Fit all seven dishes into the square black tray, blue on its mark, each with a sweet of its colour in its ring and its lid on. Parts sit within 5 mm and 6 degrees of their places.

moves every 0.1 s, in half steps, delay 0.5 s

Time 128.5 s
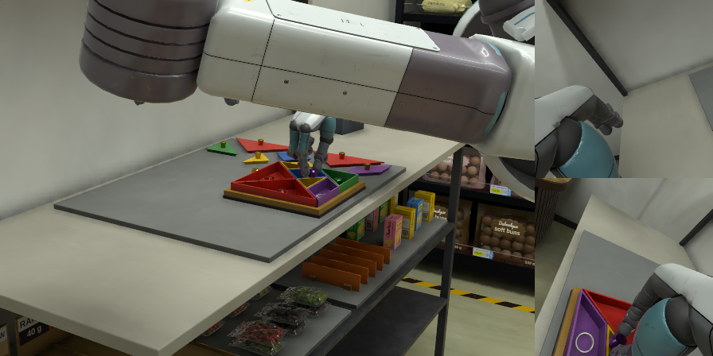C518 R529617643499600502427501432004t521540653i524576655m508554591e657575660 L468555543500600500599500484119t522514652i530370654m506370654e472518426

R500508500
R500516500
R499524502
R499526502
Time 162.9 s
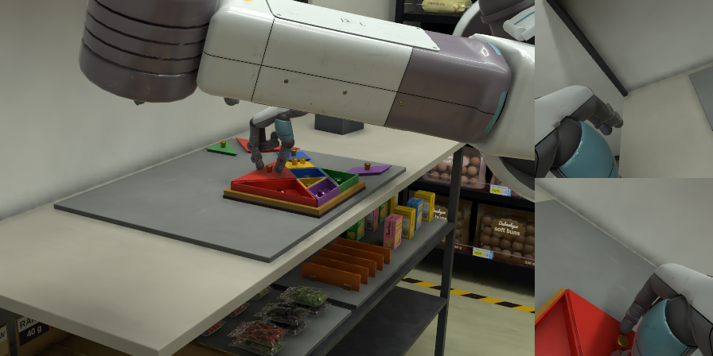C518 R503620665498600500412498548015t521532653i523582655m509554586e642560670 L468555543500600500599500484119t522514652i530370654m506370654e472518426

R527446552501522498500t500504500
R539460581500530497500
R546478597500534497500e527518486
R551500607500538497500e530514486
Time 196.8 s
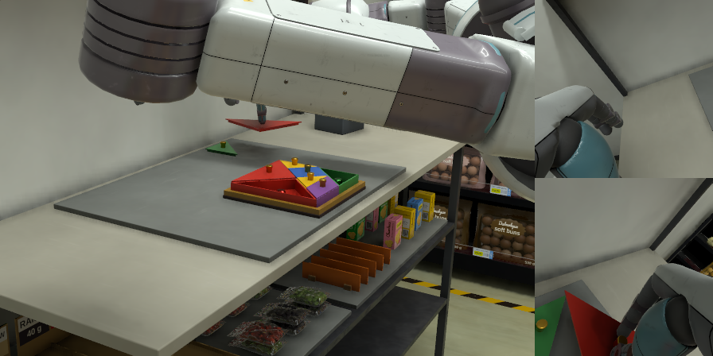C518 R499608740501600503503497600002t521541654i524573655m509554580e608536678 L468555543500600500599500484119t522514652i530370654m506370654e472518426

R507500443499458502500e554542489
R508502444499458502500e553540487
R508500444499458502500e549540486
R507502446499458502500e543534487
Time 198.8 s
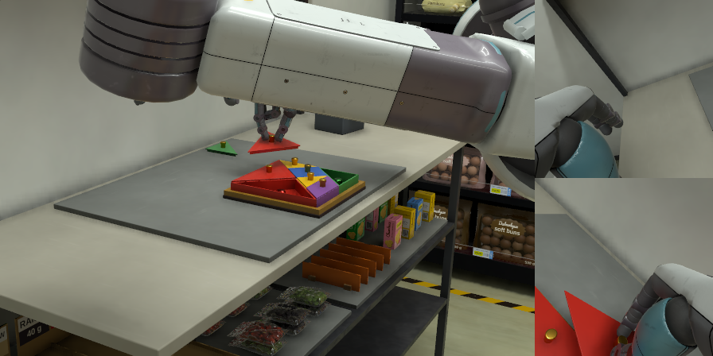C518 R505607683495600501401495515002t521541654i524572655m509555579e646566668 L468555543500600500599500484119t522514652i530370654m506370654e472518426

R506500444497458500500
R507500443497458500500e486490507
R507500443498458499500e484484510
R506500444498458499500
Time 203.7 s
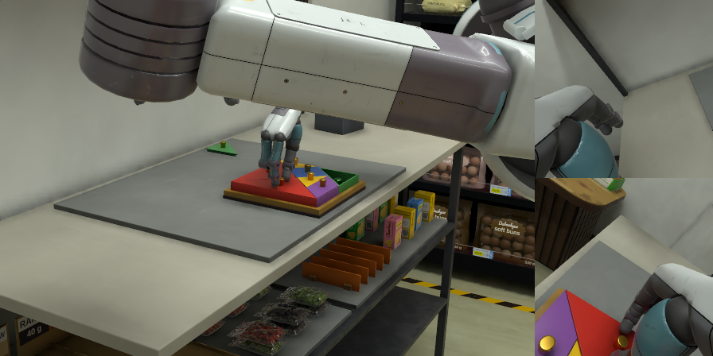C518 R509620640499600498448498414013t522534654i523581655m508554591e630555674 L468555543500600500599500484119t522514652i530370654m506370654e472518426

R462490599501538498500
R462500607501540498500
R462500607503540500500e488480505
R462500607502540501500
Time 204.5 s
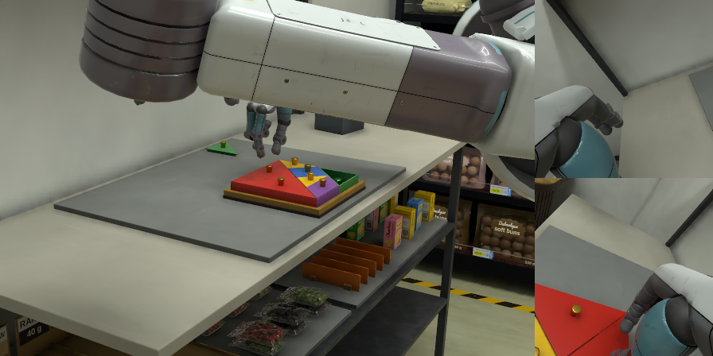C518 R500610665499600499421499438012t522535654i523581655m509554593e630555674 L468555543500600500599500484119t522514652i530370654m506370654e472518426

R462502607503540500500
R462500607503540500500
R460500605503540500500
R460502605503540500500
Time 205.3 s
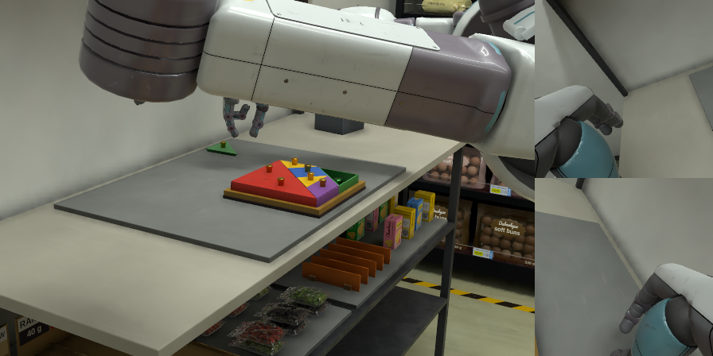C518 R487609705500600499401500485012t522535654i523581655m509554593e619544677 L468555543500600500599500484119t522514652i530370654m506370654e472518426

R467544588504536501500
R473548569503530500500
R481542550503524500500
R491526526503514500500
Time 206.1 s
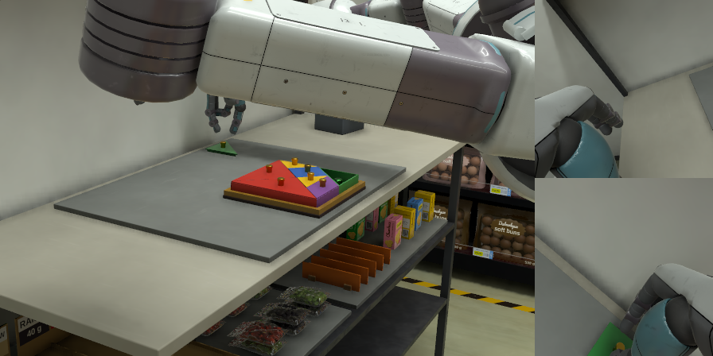C518 R473619744501600499407501538012t522535654i523581655m509554593e586531676 L468555543500600500599500484119t522514652i530370654m506370654e472518426

R497506500
R500512500
R502518501
R502524501
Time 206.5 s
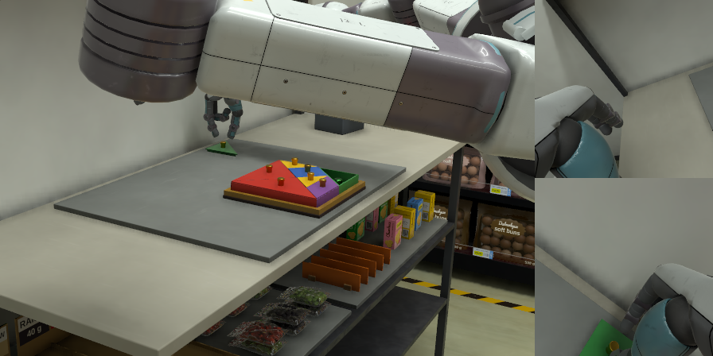C518 R472621746501600500409501542012t522535654i523581655m509554593e585531676 L468555543500600500599500484119t522514652i530370654m506370654e472518426

R500524500
R498522499
R500516500
hold
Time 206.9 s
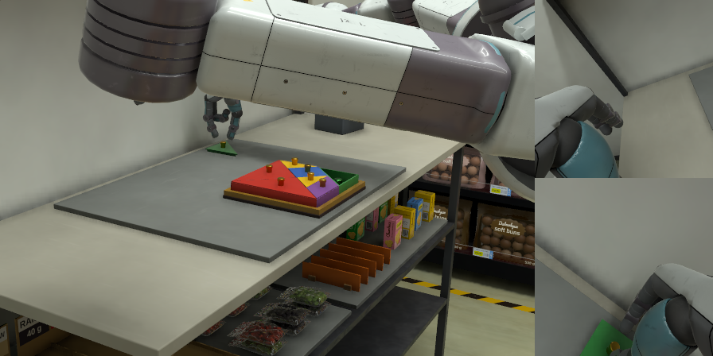C518 R472622746501600501409501542012t522535654i523581655m509554593e584532676 L468555543500600500599500484119t522514652i530370654m506370654e472518426

hold
hold
hold
Rt500503499i500499500
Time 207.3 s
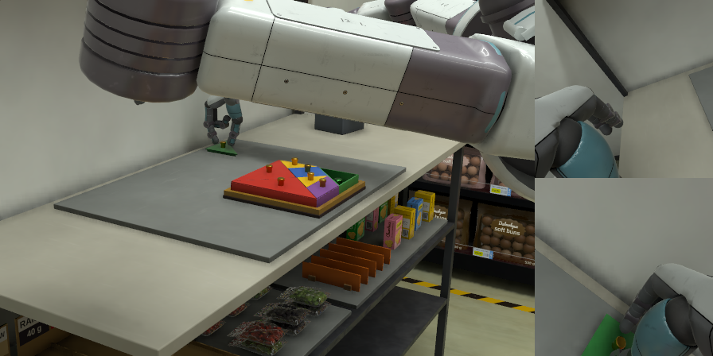C518 R472627746501600501409501542012t522535654i523581655m509554593e583533676 L468555543500600500599500484119t522514652i530370654m506370654e472518426

Rt499506499i500496500
hold
Rt500503500i501496500
Rt500502500i500496500
Rt500503500i500496500
Rt500498500i500496500
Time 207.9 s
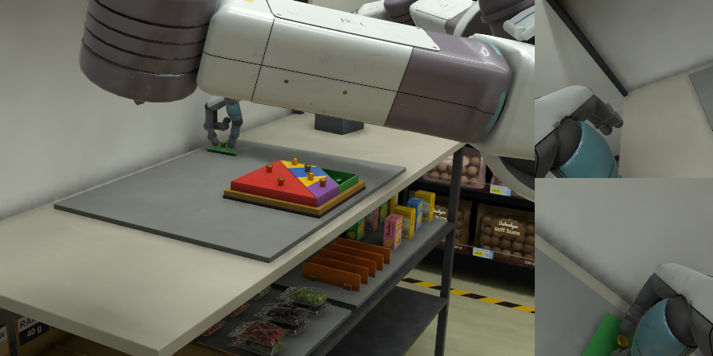C518 R472627746501600501409500542010t522537653i523581655m509554593e583533676 L468555543500600500599500484119t522514652i530370654m506370654e472518426

Ri500495500
Rt500503499i500498499m500500499
Rt501507499i501495498m500500496
R500498500t501508499i501495498
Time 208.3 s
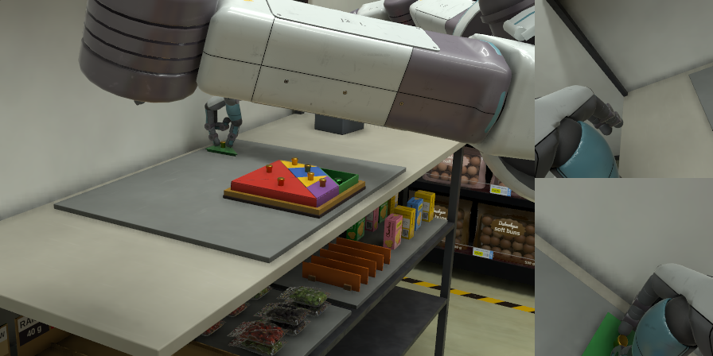C518 R472627746501600501409500542004t521541653i524576655m509554593e583533676 L468555543500600500599500484119t522514652i530370654m506370654e472518426

R501478498m500500496
R503456497502498501500i501494498m500500496
R504442493502486501500m500500496
R508442488500472500500m500500496
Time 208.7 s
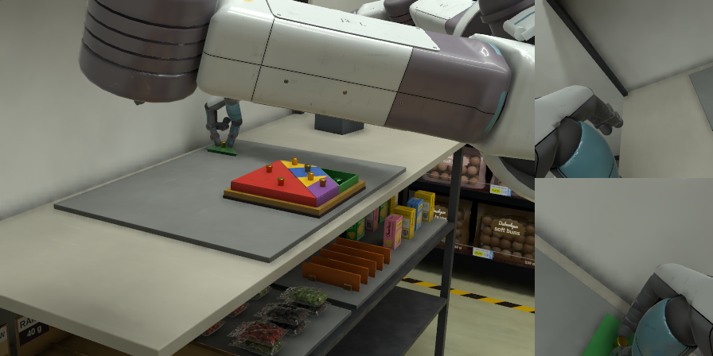C518 R472627746501600501409500542003t521540653i524573655m509554592e583533676 L468555543500600500599500484119t522514652i530370654m506370654e472518426

R515448486500462500500
R517454480500460500500m500500496
R522464474500458500500
R527470468498458499500m500500496
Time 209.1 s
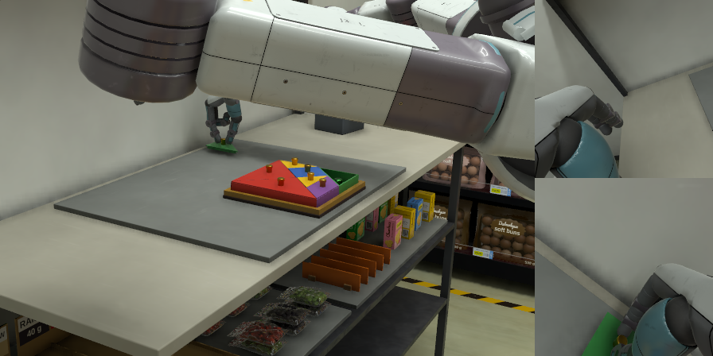C518 R472622746500600501409500541002t521541653i524573654m509555587e587531676 L468555543500600500599500484119t522514652i530370654m506370654e472518426

R531478463498460499500
R534482460498460499500
R534490460500460500500
R535496459500458500500
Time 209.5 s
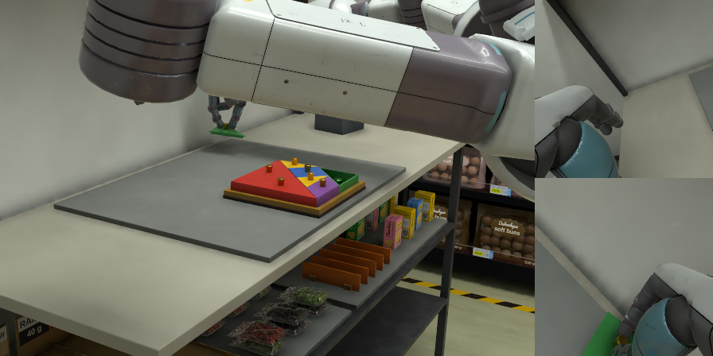C518 R475612743500600502401500517002t521541653i524573654m509555582e592532677 L468555543500600500599500484119t522514652i530370654m506370654e472518426

R535500459498458499500
R535500459498460499500
R534500460498460499500
R535500459498460499500
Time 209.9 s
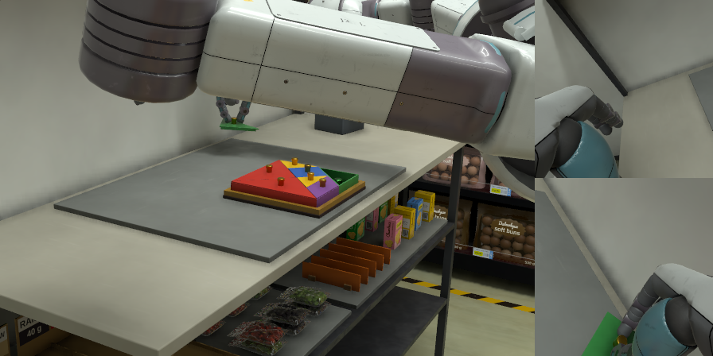C518 R481608735500600503401500488002t521541653i524573654m509555579e598534677 L468555543500600500599500484119t522514652i530370654m506370654e472518426

R535500459498458499500
R537502460498458499500
R535500459498458499500
R535500459500460497500
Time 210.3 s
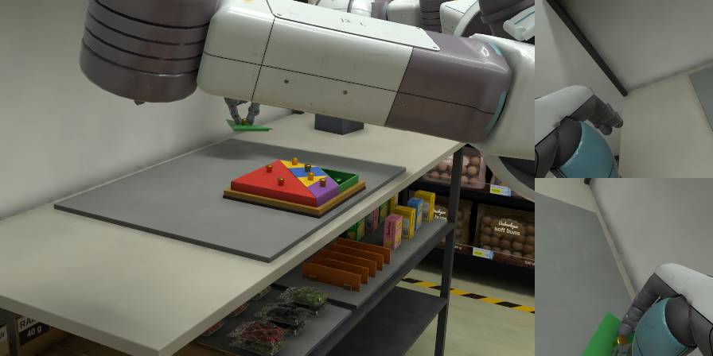C518 R488607727499600503408501462002t521541653i524573654m509555579e603536678 L468555543500600500599500484119t522514652i530370654m506370654e472518426

R535500459500460497500
R535502459498460499500
R535502459498460499500
R535502459498458499500
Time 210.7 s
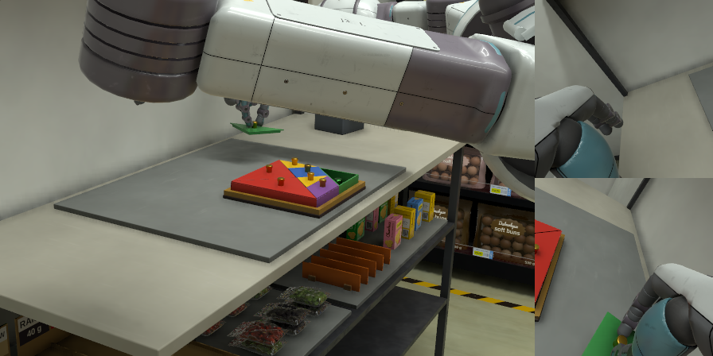C518 R495607719499600503422501437002t521541653i524573654m509555579e606537678 L468555543500600500599500484119t522514652i530370654m506370654e472518426

R535500459501458498500
R535500459500460500500
R535500459498460499500
R535500459498460499500
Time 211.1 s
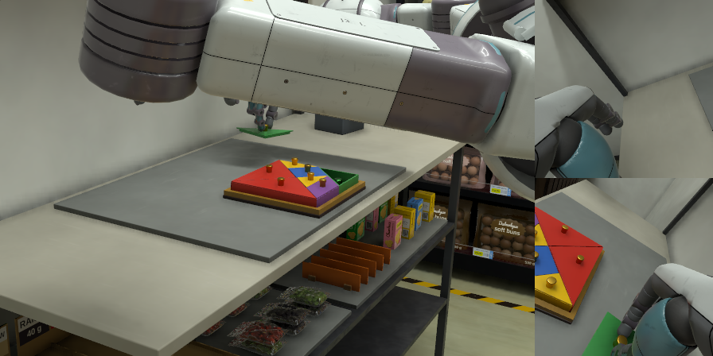C518 R501607712498600503440501420002t521541653i524573654m509555579e608538678 L468555543500600500599500484119t522514652i530370654m506370654e472518426

R535502459500458497500
R535502459501460498500
R535500459500460497500
R535500459498460499500
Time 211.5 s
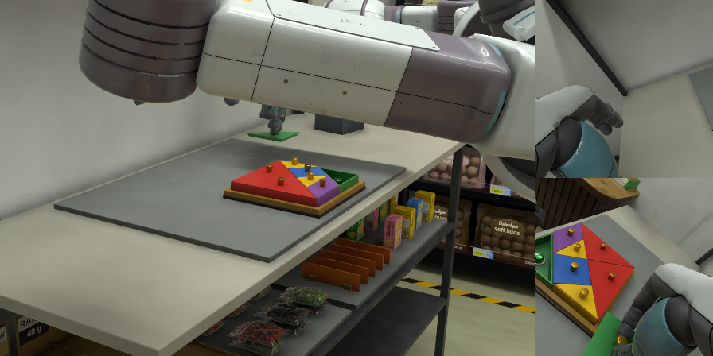C518 R508607703497600503467502406002t521541653i524573654m509555579e612540678 L468555543500600500599500484119t522514652i530370654m506370654e472518426

R534500460498458499500
R534502460500460500500
R534500460501460498500
R535500459500460497500
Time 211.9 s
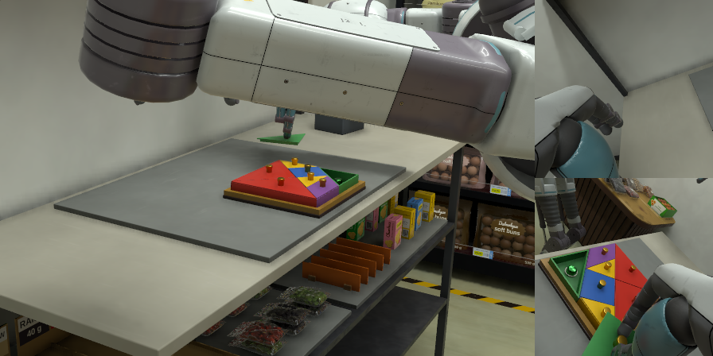C518 R515607695496600502495502400002t521541653i524573654m509555579e615541677 L468555543500600500599500484119t522514652i530370654m506370654e472518426

R535500459498460499500
R535502459498460499500
R534502460500460500500t501507498i501495499m500501499
R534500460500460500500
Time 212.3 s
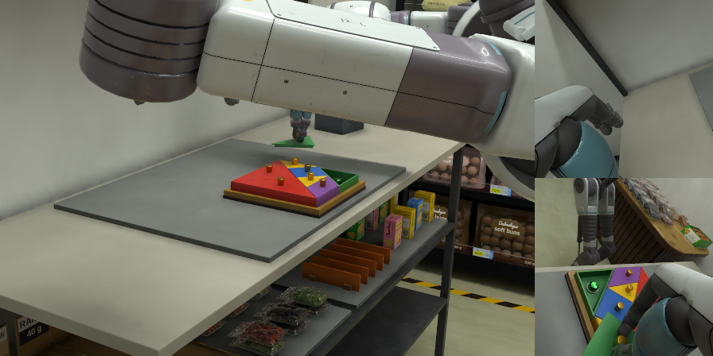C518 R522607686496600501523502403002t521541653i524573654m509555579e618543677 L468555543500600500599500484119t522514652i530370654m506370654e472518426

R534500460500460500500e516504500
R534500460498460499500
R534502460500460497500
R534506460500460497500
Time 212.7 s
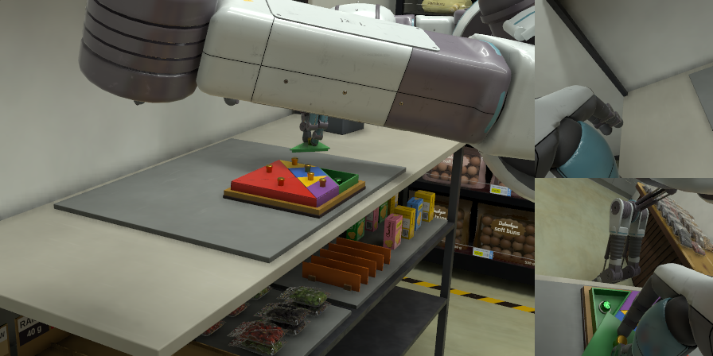C518 R529607678496600500549502413002t521541653i524573654m509555579e621546677 L468555543500600500599500484119t522514652i530370654m506370654e472518426

R531516463500460500500
R527526468500462500500
R519538477500470500500
R512542486498482499500
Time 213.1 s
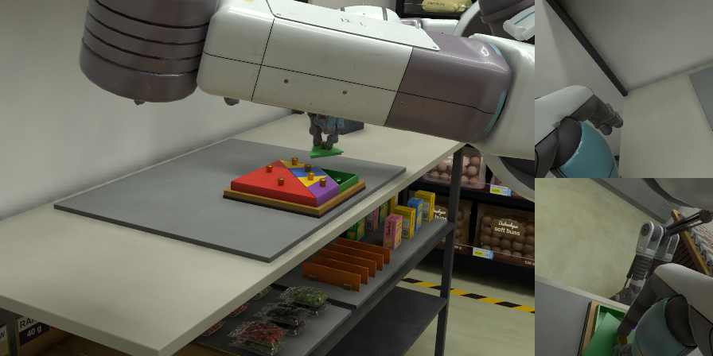C518 R536607670496600499571502430002t521542653i524574655m509556578e625547676 L468555543500600500599500484119t522514652i530370654m506370654e472518426

R505530494498492499500
hold
hold
R500500500
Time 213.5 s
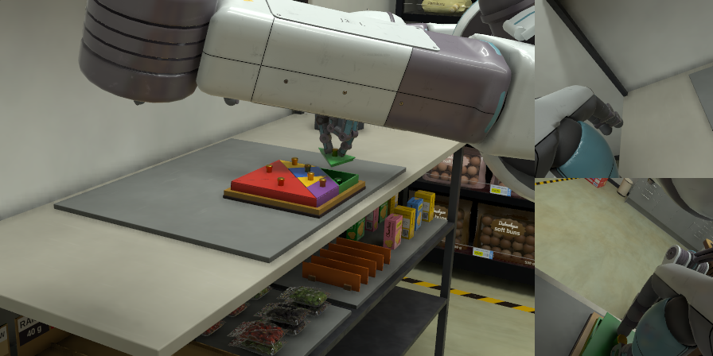C518 R542611663496600498588503452002t521542653i524574655m509556578e627549676 L468555543500600500599500484119t522514652i530370654m506370654e472518426

hold
R500502500
R500506497500498503500
R500510497
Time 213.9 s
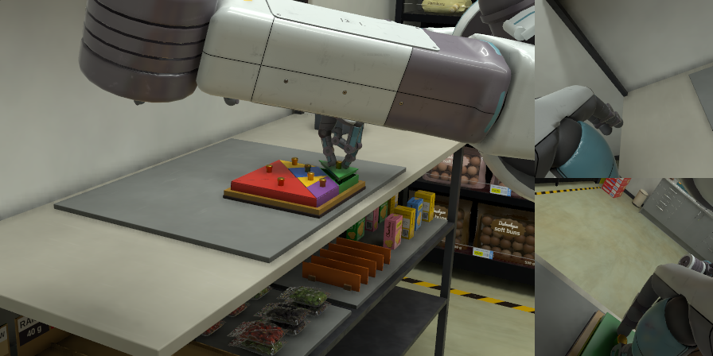C518 R543616662497600497590502457002t521542653i524574655m509556578e627549676 L468555543500600500599500484119t522514652i530370654m506370654e472518426

R501510498
R502508501
R503506503
hold
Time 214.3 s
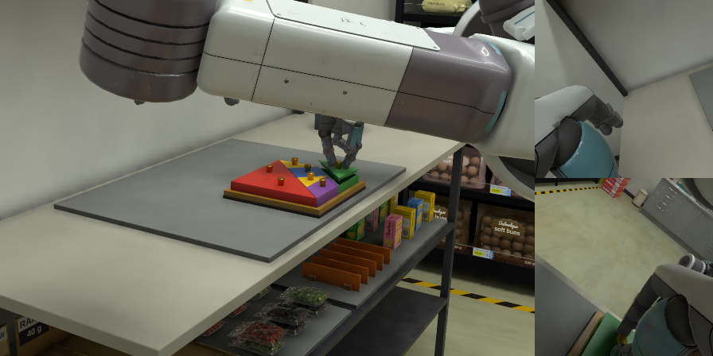C518 R543617662496600497590503457002t521542653i524574655m509556578e627549675 L468555543500600500599500484119t522514652i530370654m506370654e472518426

R500504500501500496500
R497506497502500491500
R494508498503500490500
R495506496502500491500
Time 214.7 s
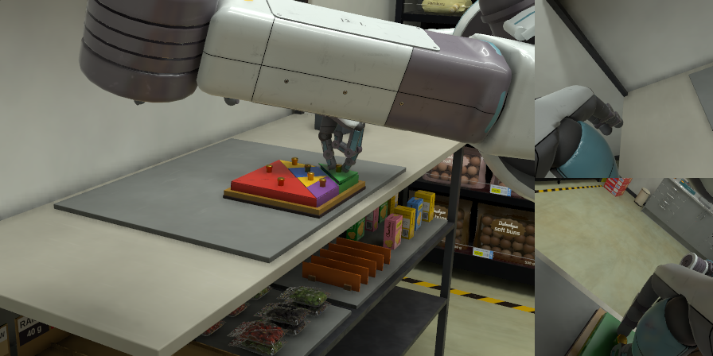C518 R543618662495600497590503457002t521542653i524574655m509556578e627549675 L468555543500600500599500484119t522514652i530370654m506370654e472518426

hold
R503500497
hold
R501500498
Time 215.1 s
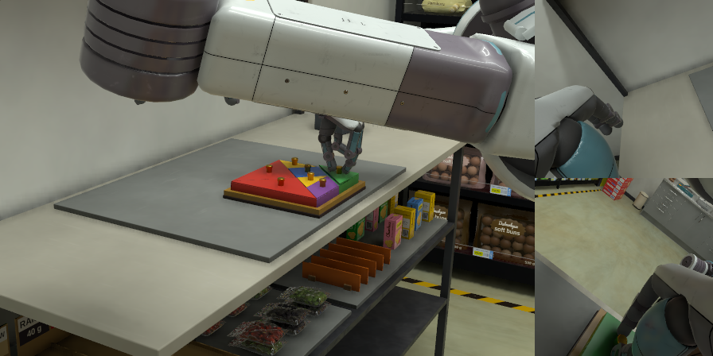C518 R543620661500600499591500458002t521542653i524574655m509556578e624547676 L468555543500600500599500484119t522514652i530370654m506370654e472518426

hold
hold
Rt500503499i500497499
Rt500499500i500499500
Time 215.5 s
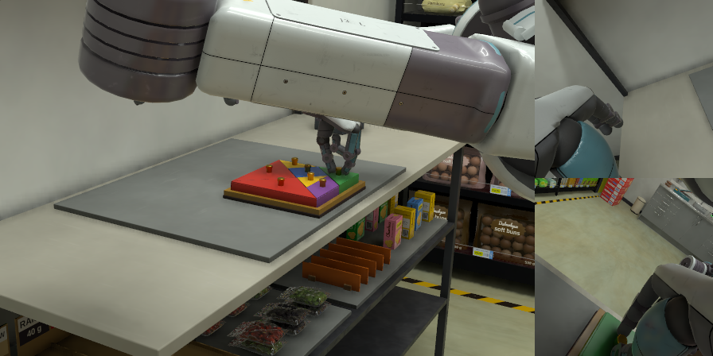C518 R543620661502600499591498458002t521542653i524574655m509556578e623547676 L468555543500600500599500484119t522514652i530370654m506370654e472518426

Ri500501500
hold
Rt500499500i500501500
Ri500501500
Rt500495500i499506500m500500501
Rt500492500i499509499m500499507
Ri499507500
Rm500500507
Rt500498500m500500507
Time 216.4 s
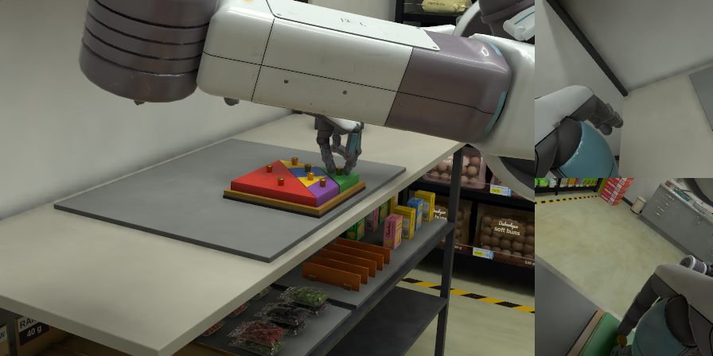C518 R543620661502600499591498458005t521540653i524576655m509556578e623547676 L468555543500600500599500484119t522514652i530370654m506370654e472518426

Rm500500506
R500492500m500499504
R500474500m500500502
R500466500m500500502
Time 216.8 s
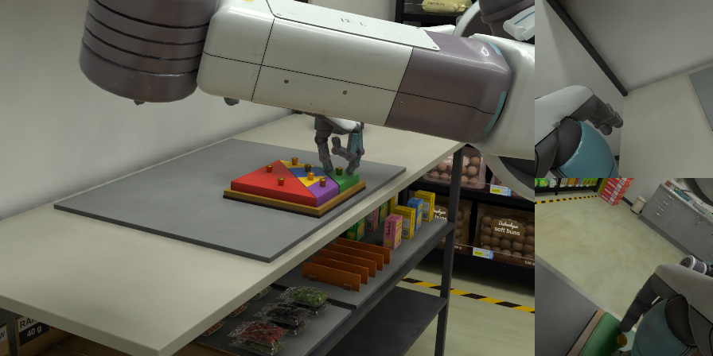C518 R543620661502600499591498458016t521533653i523584655m509555585e623547676 L468555543500600500599500484119t522514652i530370654m506370654e472518426

R500472500
R500482500e500490503
R500484500e500488503
R500486500e499486502
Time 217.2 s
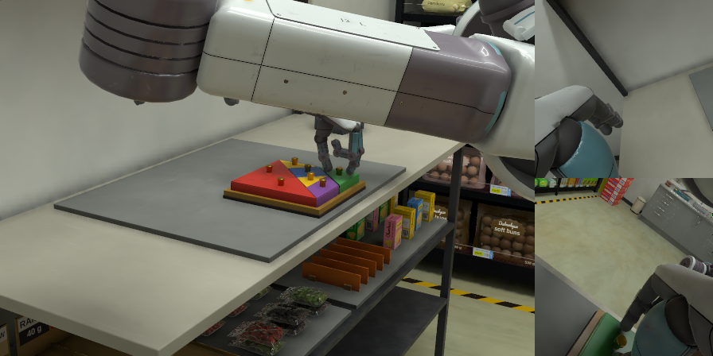C518 R543618661502600499591498458017t521532653i523584655m509554592e623547676 L468555543500600500599500484119t522514652i530370654m506370654e472518426

R502486501
R500484500
R501486498
R500488500
